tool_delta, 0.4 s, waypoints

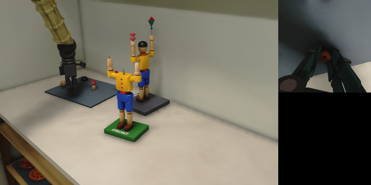R -351 569 1375, 0 100 0, 33 0 -94, 26. Base. Camera 598, -1 39 92, 100 3 0

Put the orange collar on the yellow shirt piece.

R500500492500500500492 B500500500
